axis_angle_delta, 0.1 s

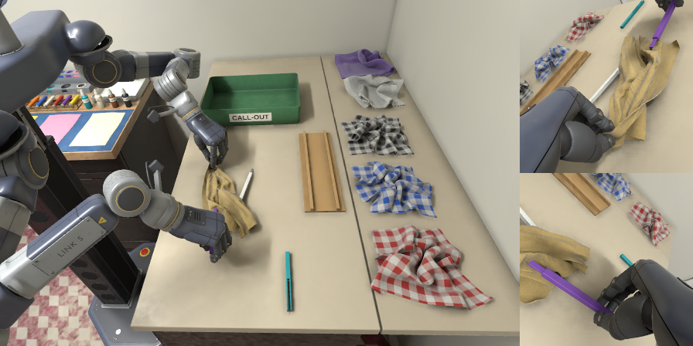R 443 -251 49, -2 0 -100, 99 16 -2, 5, tips 15 36 125, 21 57 126, 3 56 126, -13 48 121, -27 50 109. L 401 35 33, 2 -12 -99, -86 50 -7, 0, tips 14 -44 123, 22 -52 126, 2 -49 127, -12 -47 121, -28 -49 109. Base. Camera 602 -637 641, -7 71 -70, 100 4 -7

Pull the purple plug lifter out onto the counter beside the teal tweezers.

right position: 0.0 -0.6 -0.1; rotation: 0.12 -0.97 0.20 0.1; gripper: 0.0; thumb: 0.3 2.8 -1.2; index: 0.0 -1.6 -0.6; middle: 0.1 -0.9 -0.4; ring: 0.0 0.0 0.0; little: 0.0 0.0 0.0
left position: 0.0 0.0 0.0; thumb: 0.7 -3.4 -2.0; index: -0.3 2.4 -1.2; middle: 0.3 1.4 -0.8; ring: 0.0 -0.1 0.0; little: 0.0 -0.1 0.0
